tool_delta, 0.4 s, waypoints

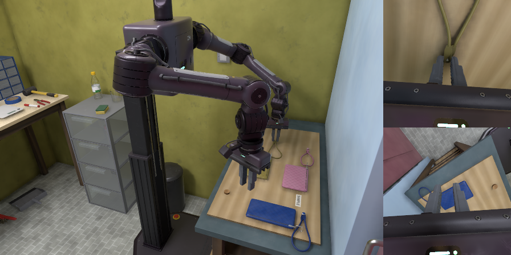R 140 523 626, 0 100 0, -63 0 78, 20. L 418 755 1261, 0 100 0, -98 0 21, 12. Base. Camera 1650, -2 47 88, 100 4 0

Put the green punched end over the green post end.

R501501500500501500500 L500501508500500499515 B500500500
